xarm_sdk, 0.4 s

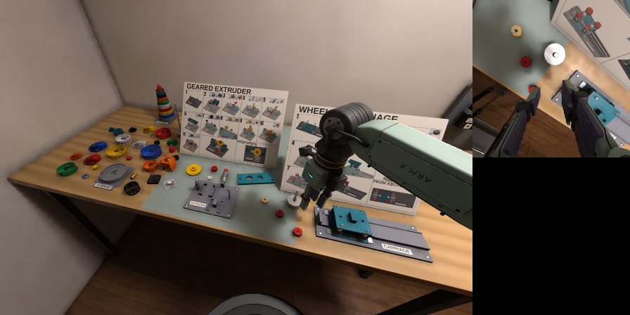R 585 -107 98, 0 0 -100, 61 -79 0, 36. Base. Camera 238 20 523, 73 18 -65, 24 -97 0
arm.set_servo_cartesian([585.4, -106.7, 98.2, 179.9, 0.1, 37.4])
arm.set_gripper_position(252)
base.move(0.0, 0.0, 0.0)

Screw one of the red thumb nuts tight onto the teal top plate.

arm.set_servo_cartesian([582.0, -36.9, 64.4, 180.0, 0.0, 59.3])
base.move(0.0, 0.1, 0.0)
